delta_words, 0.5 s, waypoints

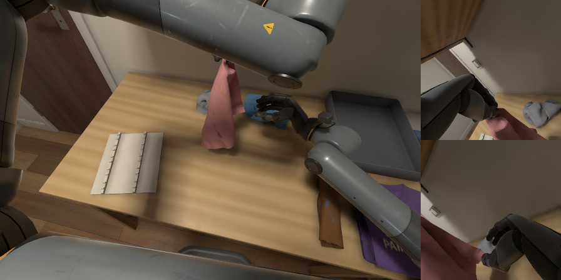R 151 420 409, -93 26 25, 26 -1 97, 28, tips 17 25 124, 26 69 124, 6 69 124, -15 69 121. L 41 245 412, -20 94 28, 56 34 -75, 0, tips 15 -37 125, 24 -51 125, 6 -52 125, -13 -48 121. Base. Head 8 55. Camera 580, 0 82 57, 100 0 0

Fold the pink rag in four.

R left 29 down 6 away 7 ccw 1t500500500i500499500m500500500r500500500 L up 1 near 1t503482494i499510496m500506498r500500500
